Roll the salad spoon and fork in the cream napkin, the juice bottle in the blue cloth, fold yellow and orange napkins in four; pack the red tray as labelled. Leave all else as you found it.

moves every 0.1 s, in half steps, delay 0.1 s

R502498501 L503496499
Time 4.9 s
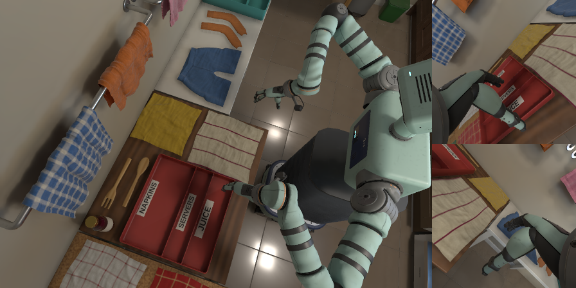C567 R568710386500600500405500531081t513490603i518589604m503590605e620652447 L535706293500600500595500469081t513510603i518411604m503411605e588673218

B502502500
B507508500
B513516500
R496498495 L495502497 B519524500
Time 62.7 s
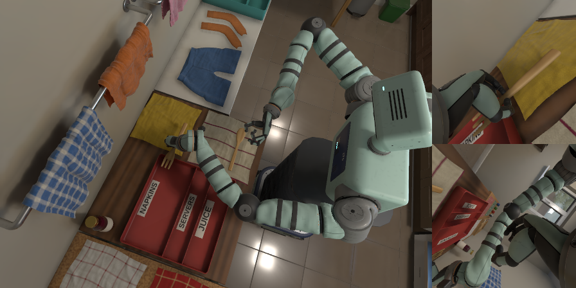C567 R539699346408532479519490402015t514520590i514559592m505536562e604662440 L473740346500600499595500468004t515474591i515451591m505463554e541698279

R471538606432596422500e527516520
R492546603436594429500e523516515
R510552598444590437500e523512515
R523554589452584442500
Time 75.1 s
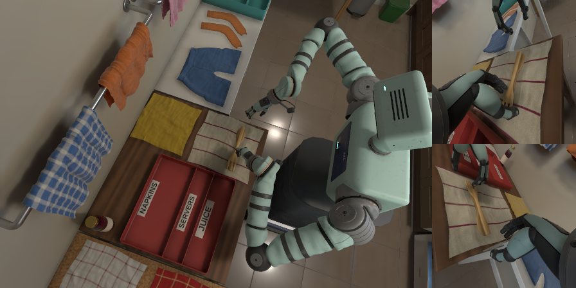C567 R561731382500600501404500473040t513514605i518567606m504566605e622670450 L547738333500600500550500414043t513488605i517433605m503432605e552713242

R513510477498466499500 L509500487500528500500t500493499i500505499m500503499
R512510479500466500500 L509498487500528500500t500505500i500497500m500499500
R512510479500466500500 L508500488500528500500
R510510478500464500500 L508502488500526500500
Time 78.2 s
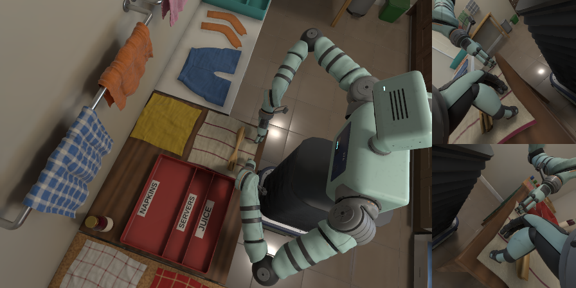C567 R568751366500600500469500405040t513513605i518565606m504565605e611680445 L553750324500600500470500405039t513487604i517435605m503435605e557713232

hold
R503498499 L503498499
R503500499
R503502499 L503500499
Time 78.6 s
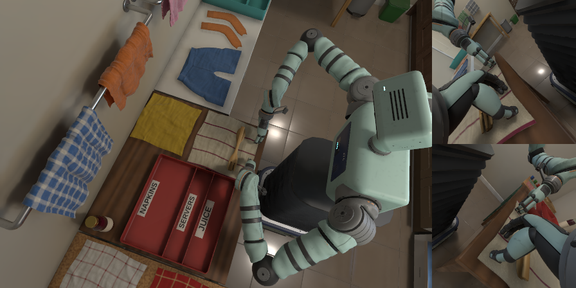C567 R568751366500600500469500405040t513513605i518565606m504565605e611680445 L553751324500600500470500405039t513487604i517435605m503435605e557713232

R501502498
R501502498 L500500500
Rm500501500
hold
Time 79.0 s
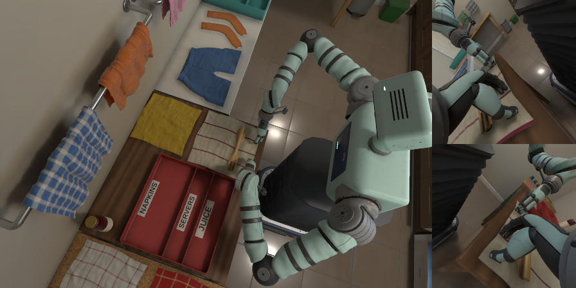C567 R568752366500600500469500405039t513513605i518565606m504565605e611680445 L553751324500600500469500405039t513487604i517435605m503435605e557714232

L503500499
Ri500501500
hold
hold
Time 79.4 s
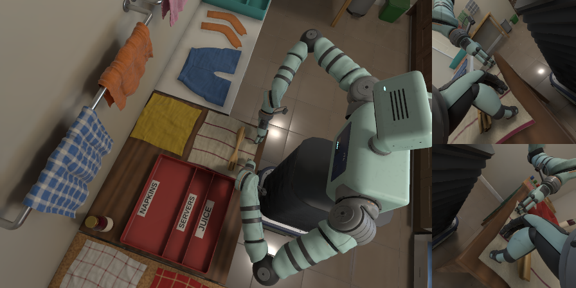C567 R568752366500600500469500405039t513513605i518565605m504565605e611680445 L553752324500600500469500405039t513487604i517435605m503435605e557714232

Rt500505500i500495500m500495500 L502498501t500495500i500505500m500505500
R501502498 L502500501
R501502496t500505500i500495500 L502500504
R501502496t500505500i500494500m500495500 L502502504t500496500i500504500m500505500
Ri500494500m500495500 L502502504i500504500m500504500
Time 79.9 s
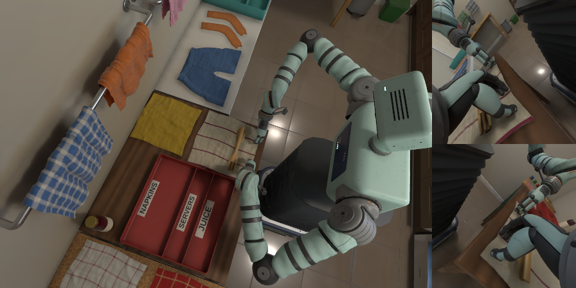C567 R568752365500600500469500405032t513517605i518562606m504560605e611681445 L553752325500600500470500405032t513483604i517439605m503439605e557714232

R501502496t500505500i500494500m500495500 L502502504i500504500m500504500
R501502496t500505500i500493500m500495500 L502502504t500497500i500504500m500505500
R499502497t500505500i500493500m500495500 L502502504t500496500i500504500
R501502498t500505500i500493500m500495500 L502500504i500504500m500504500
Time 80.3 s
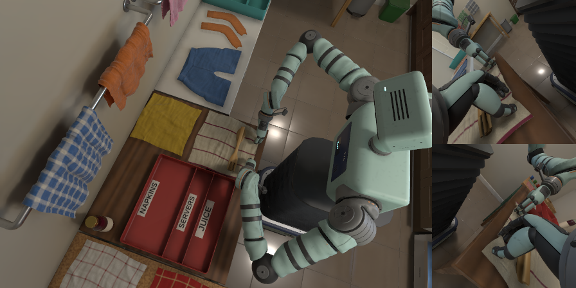C567 R567751365500600500469500405021t513522605i518557606m504554605e610681444 L553752326500600500470500405026t513481604i517442605m503444605e557714233

R502502497t500505500i500492499m500495500 L502502504t500496500i501504500m500505500
R502502497t500505500i500491499m500495500 L502502504t500496500i501505500
R501502498t500505500i500491499m500495500 L502502504t500496500i500505500m500505500
R501502498t500505500i500497499m500495500 L502502504t500496500i500505500m500505500
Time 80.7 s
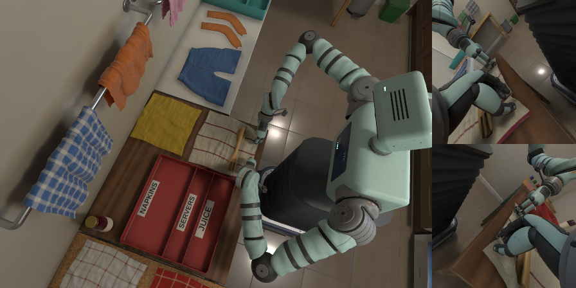C567 R567751364500600500469500405010t513528605i518552606m504548605e609681444 L554752327500600500470500405018t513478604i518446605m504449605e557715234

Rt500505500m500495500 Lt500496500i500506500m500505500
Rt500505500m500495500 Lt500496500i500506500m500505500
Rt500506500m500495500 Lt500496500i500507499m500505500
Rt500506500m500494500 L502504497t500496500i500508499m500505500
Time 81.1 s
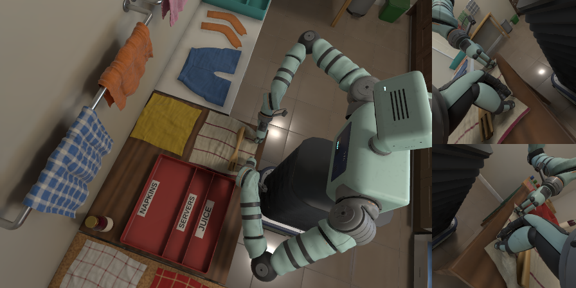C567 R567751363500600500469500405002t513533605i518551606m504543606e609681443 L554752327500600501470501405009t513474604i518450606m503455605e556715234

Rt500507499m500499499 Lt500496500i500503499m500505500
Rt500509497i500496499m500496498 Lt500495500m500506500
R502502501t502522490i499487495m501491495 Lt500495500m500501499
Rt504533480i498479490m501486492 Lt500495500
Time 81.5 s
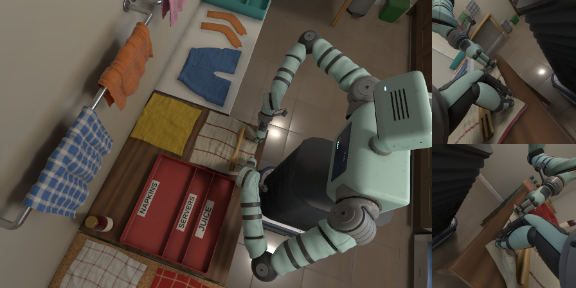C567 R567751363499600500469500405000t513536605i518549605m503543606e609681444 L554752327500600501469501405002t513471605i518453606m503459606e557715234

R501500498t505536476i498477488m501484491 Lt500494500
Ri498478488 Lt499494500
Lt499494500
Lt500492498i499504499m500503499
